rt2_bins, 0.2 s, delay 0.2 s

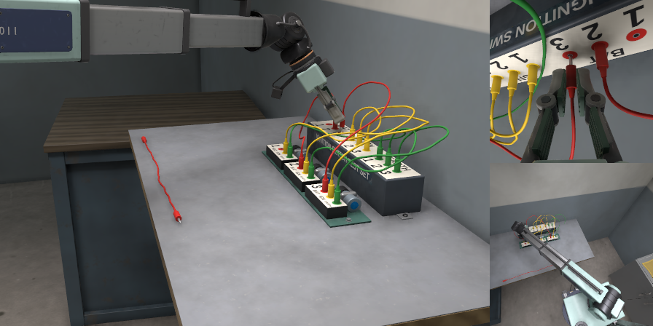R 889 356 119, 51 -23 -83, 43 90 1, 11. Base. Camera 343 -805 478, 25 90 -35, 96 -27 0

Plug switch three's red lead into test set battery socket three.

0 128 128 128 128 128 128 255 128 128 128
